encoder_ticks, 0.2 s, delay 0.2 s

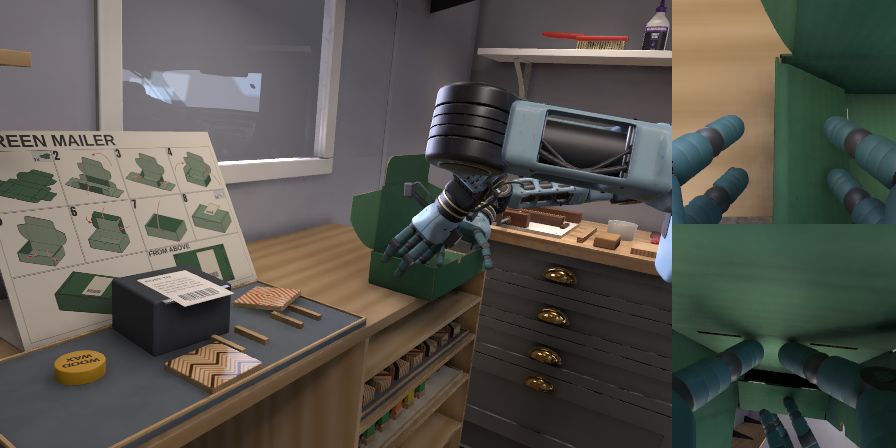R joints 61 55 -76 92 -57 49 12, 508 -109 913, 11 80 -59, -99 4 -13, 8, tips 19 -19 131, 19 5 127, -19 89 117, -19 -97 110. L joints 99 35 -109 115 -125 71 0, 518 91 946, 57 0 -82, 0 -100 0, 46, tips 18 31 131, 19 -31 131, -19 -31 131, -19 36 131. Torso joints 691. Base. Camera 74 956 1226, 56 -80 -22, -81 -59 8
2741,2671,1187,3098,1399,2611,2188,8,19,-19,131,19,5,127,-19,89,117,-19,-97,110,3173,2447,809,3355,622,2856,2043,46,18,31,131,19,-31,131,-19,-31,131,-19,36,131,691,0,0,2048

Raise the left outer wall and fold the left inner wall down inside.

2731,2664,1182,3084,1397,2608,2176,21,19,-19,131,19,18,133,-19,88,118,-19,-96,112,3137,2453,772,3374,502,2841,2108,46,18,31,131,19,-32,131,-19,-31,131,-19,33,132,690,0,0,2048
